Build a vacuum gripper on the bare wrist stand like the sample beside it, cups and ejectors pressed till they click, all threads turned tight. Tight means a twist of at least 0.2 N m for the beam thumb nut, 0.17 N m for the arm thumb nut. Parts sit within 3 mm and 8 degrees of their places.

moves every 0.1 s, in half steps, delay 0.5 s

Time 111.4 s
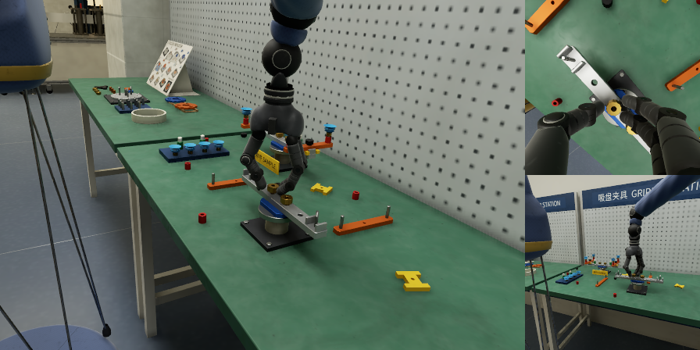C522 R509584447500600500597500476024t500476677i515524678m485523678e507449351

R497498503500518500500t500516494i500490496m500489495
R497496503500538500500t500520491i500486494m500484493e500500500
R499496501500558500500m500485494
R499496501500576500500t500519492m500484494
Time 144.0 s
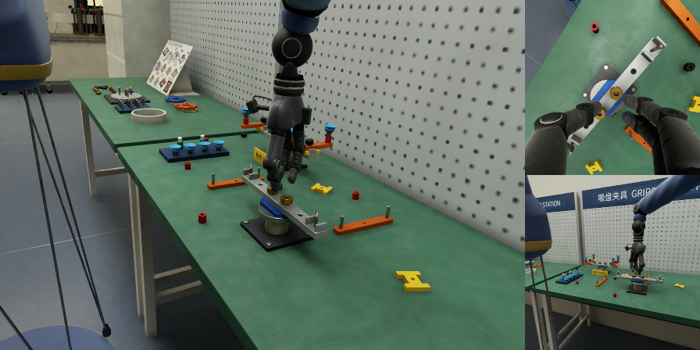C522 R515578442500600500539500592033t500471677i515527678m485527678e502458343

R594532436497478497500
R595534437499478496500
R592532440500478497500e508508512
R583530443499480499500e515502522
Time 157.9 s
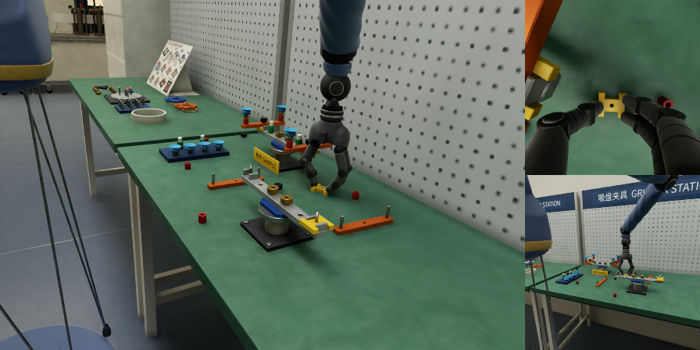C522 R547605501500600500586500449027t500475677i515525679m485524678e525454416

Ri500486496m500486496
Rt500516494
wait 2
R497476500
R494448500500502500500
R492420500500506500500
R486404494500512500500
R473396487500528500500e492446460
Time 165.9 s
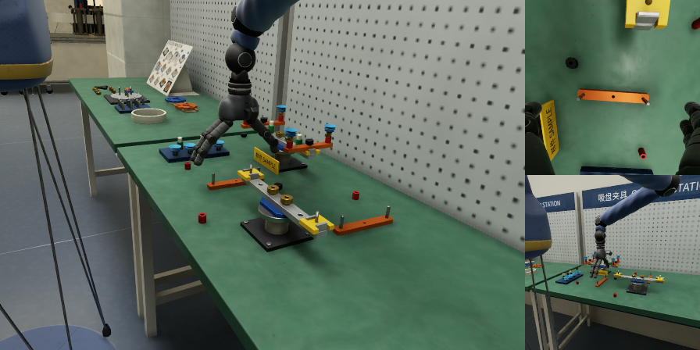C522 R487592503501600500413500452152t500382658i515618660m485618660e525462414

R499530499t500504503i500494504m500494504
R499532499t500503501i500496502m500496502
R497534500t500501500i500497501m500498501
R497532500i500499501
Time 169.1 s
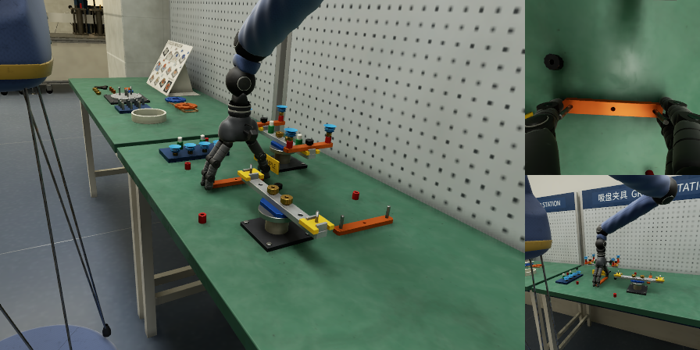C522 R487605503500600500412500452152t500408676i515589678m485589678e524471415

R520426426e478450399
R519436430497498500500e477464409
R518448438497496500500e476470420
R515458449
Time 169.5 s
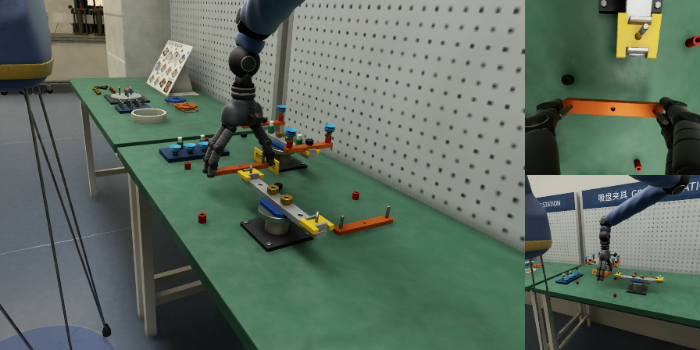C522 R490591492500600500413500451152t500407676i515589678m485589678e524462403

R509470461
R503490480
R499508496
R499512501
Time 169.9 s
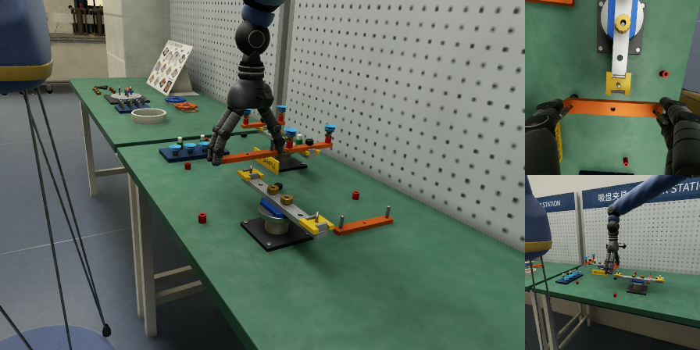C522 R495576476500600501414501450152t500407676i515589678m485589678e519452382

R499508501
R497502500
R496500501
R496498501
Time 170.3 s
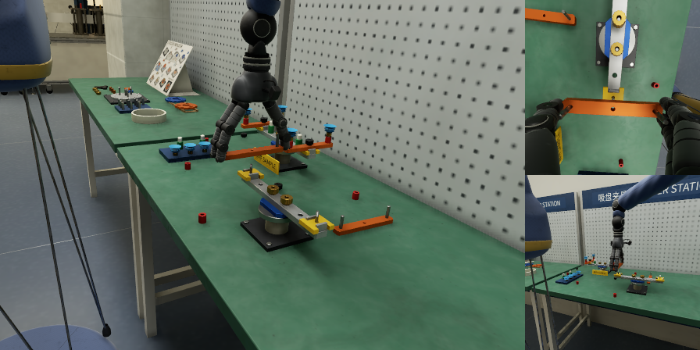C522 R497573469500600500414500449152t500407676i515589678m485589678e516448371

hold
hold
hold
hold
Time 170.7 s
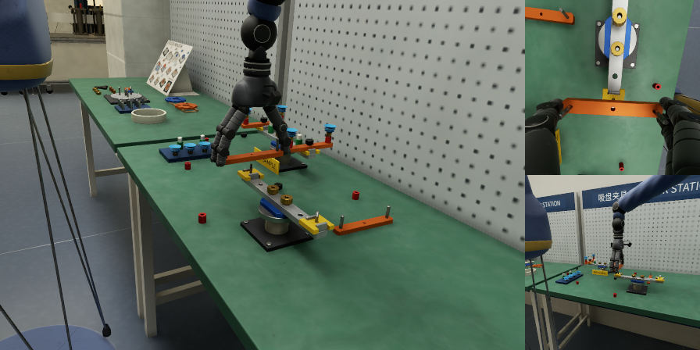C522 R497575469500600500414500449152t500407676i515589678m485589678e516450372

R497502500
R496510501
R496514501
R497514500
R497520500
R497526500
R497522500e501510504
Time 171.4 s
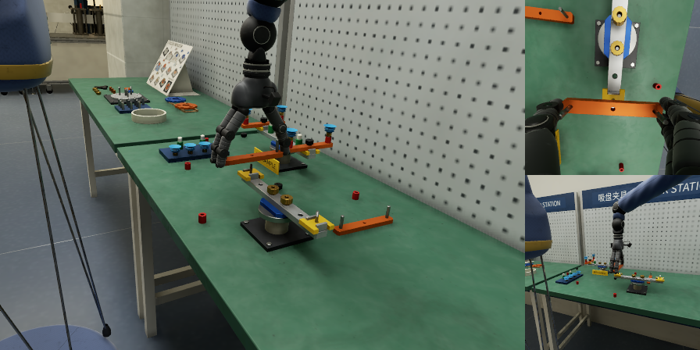C522 R497576469500600500414500449152t500407676i515589678m485589678e516450372

R497514500i500478506m500484505
R497504503
hold
hold
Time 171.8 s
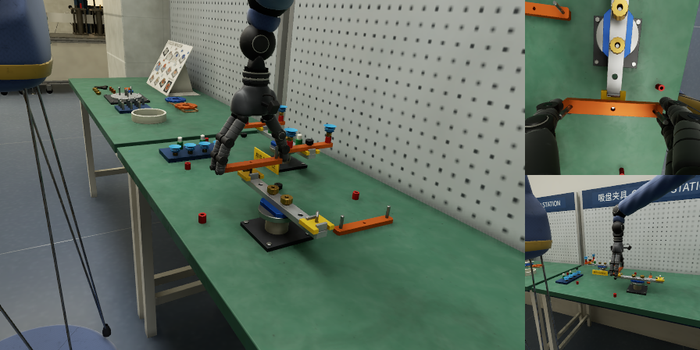C522 R497581469500600500414500449152t500407676i515589678m485589678e517453372

R497498500
Rt500514505i500483505m500488504
Rt500505502i500494502m500496502
Rt500499500i500501500m500501500
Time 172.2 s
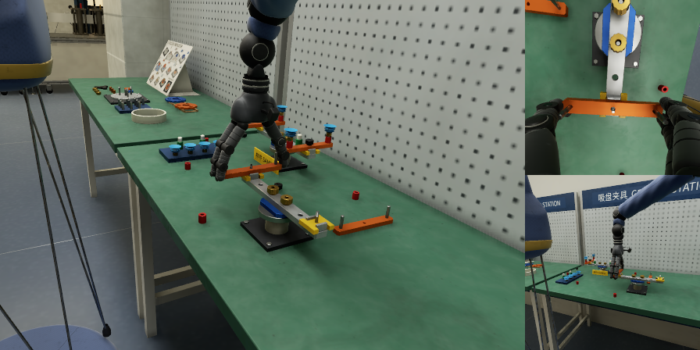C522 R497584469500600500414500449152t500407676i515589678m485589678e517454374

Rt500498500i500502500m500502499
R497492500t500497499i500503499m500503498
R497472500t500497498i500503498m500504498
R499450501t500495496i500507495m500508495
R513436499t500496498i500506497m500506497
R537436492t500498499m500503498
R573460483500502500500e484474466
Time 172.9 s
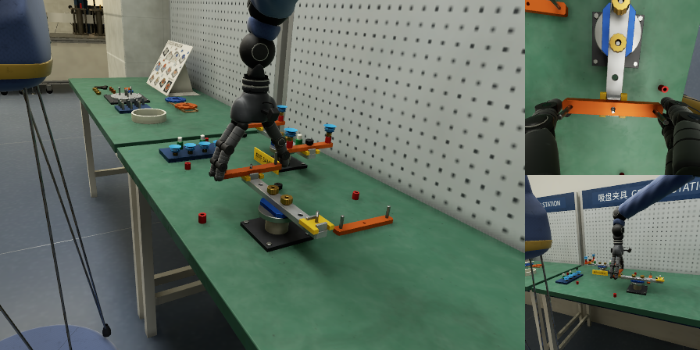C522 R497584469500600500414500449152t500404675i515591677m485591678e517454373

R601490478t500501500
R612514476500502500500
R610528473500504500500
R610534473
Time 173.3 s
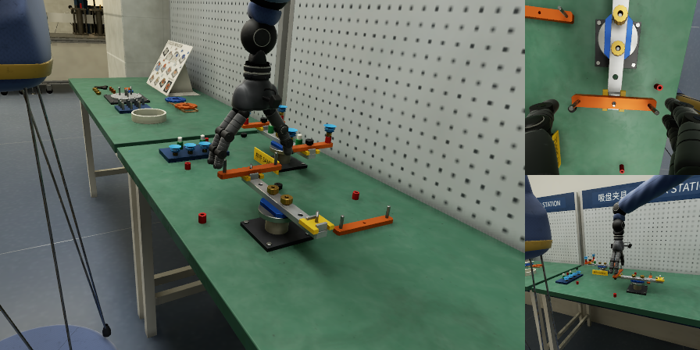C522 R498575469500600500414500449152t500400672i515597674m485598674e516450371

R608534474500504497500e501516504
R608538474e505512511
R605540477500502497500
R595542478500502497500
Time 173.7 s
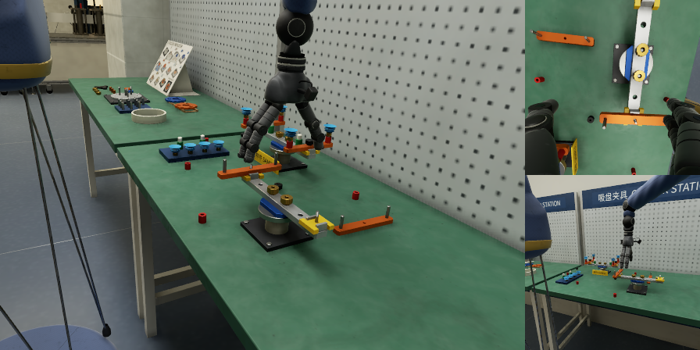C522 R518572464499600500413500450152t500400672i515599674m485598673e513447364

R583542479
R565532485499502496500
R548524490
R524518496500502497500
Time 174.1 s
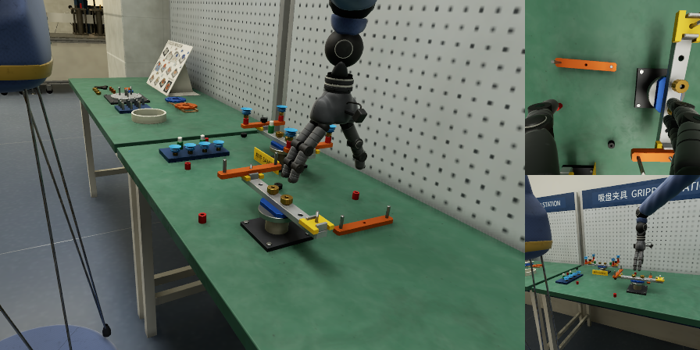C522 R543580459499600500412499452152t500400672i515599674m485598673e513450365

R504516499
R497512500
R497508500
hold
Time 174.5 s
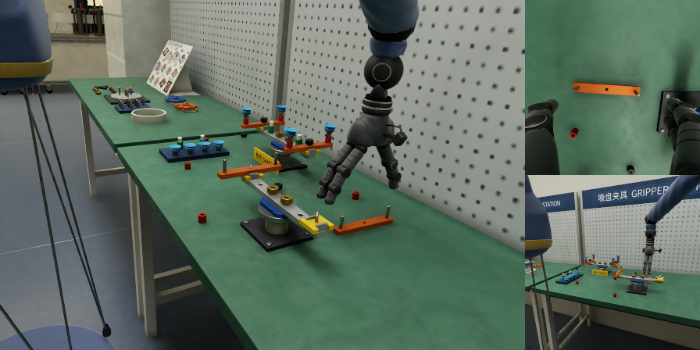C522 R562589454499600500411499454152t500400672i515599674m485598673e515454369

R496500501
hold
hold
hold
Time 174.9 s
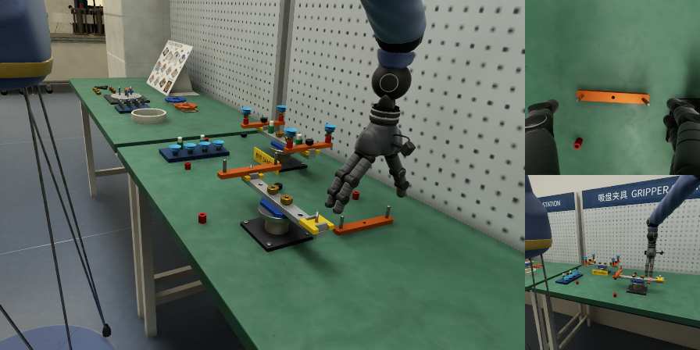C522 R566593453500600500411500454152t500400672i515599674m485598673e516457371

R497518500
R497540500
R496548501
R497544503e505524517
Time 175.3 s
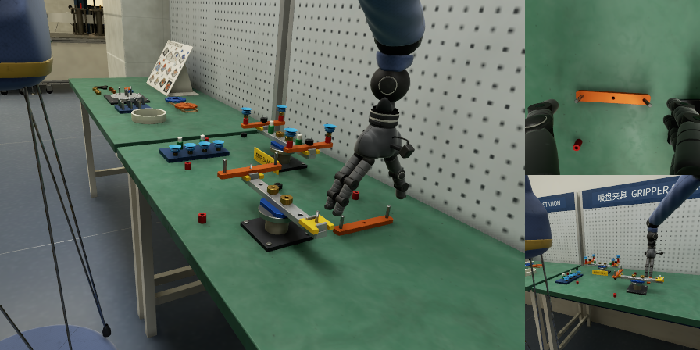C522 R566594453500600500411500454152t500400672i515599674m485598673e516457371

R496532501e507514519
R497518500e503516509
R497508500e501512504
R496506498
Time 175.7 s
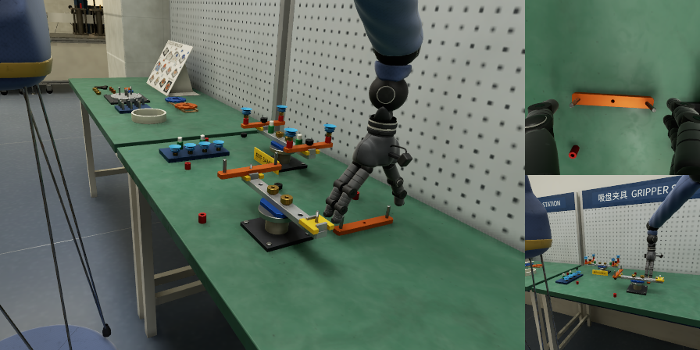C522 R566600453500600500411500454152t500400672i515599674m485598673e516460372

hold
hold
R499496501t500504502i500494503m500497502
R500496500t500505503i500493504m500496503
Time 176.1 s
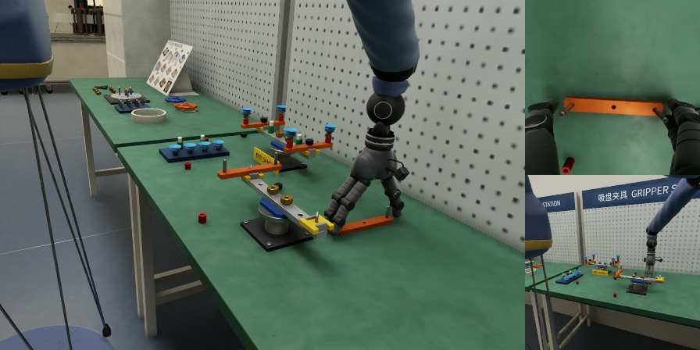C522 R565607454500600500411500454152t500400672i515599674m485598673e517463374

Rm500496503
Ri500495502m500495503
Rt500503502i500493502m500493503
Rt500501501i500499501m500493502
Ri500501500m500498501
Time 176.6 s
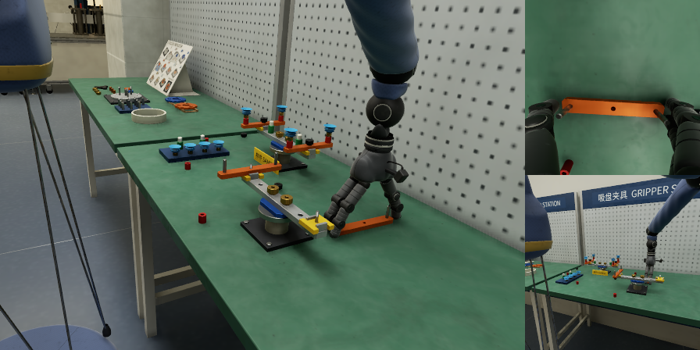C522 R566608454500600500411500454152t500402673i515596675m485597674e517463374

Rt500508503i500495502m500494503
Rt500516506i500487504m500487505
Rt500521507i500482506m500481506
Rt500518506
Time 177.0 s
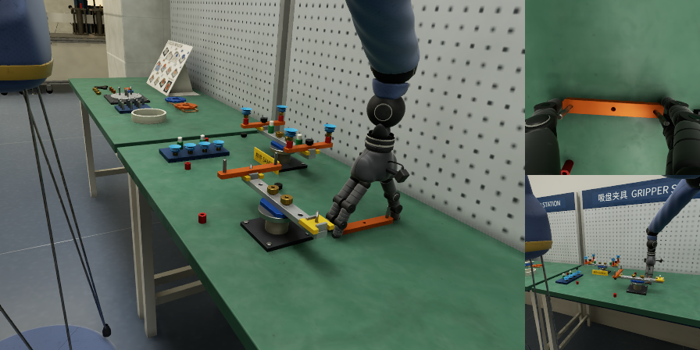C522 R566608453500600500411500454152t500404675i515592677m485592677e517463375

Rt500521507i500480506m500479505
Rt500521507
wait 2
R496476498
R493452496
R481432483
R465422467500498500500
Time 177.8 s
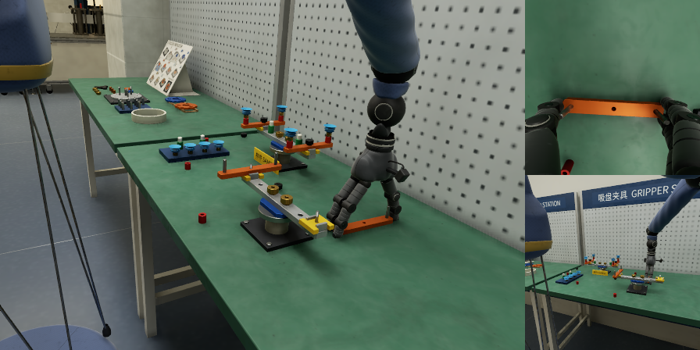C522 R566607453499600500411499454152t500408676i515590678m485590678e517463375

R454414452
R448410445500498500500e464460424
R442412439500496500500
R438420435499496501500
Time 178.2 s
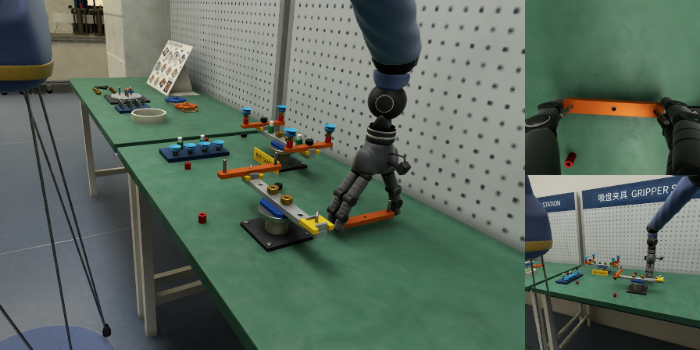C522 R565601452500600500411500454152t500408676i515590678m485590678e516461372

R430446426
R426466422500496503500
R428480422500496503500
R435486429499496501500
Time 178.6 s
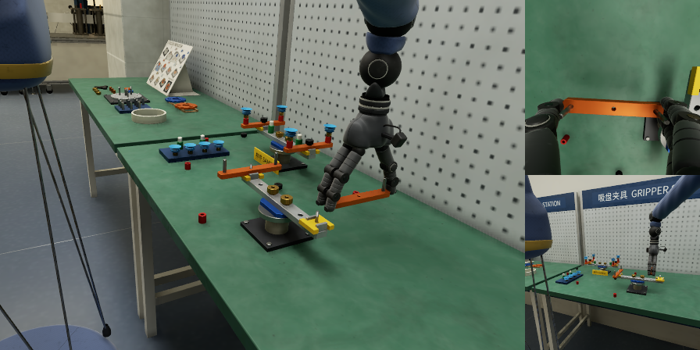C522 R555583441501600500412501453152t500408676i515590678m485590678e510453356

R446490446
R459494459
R478502480
R492512494e499500501
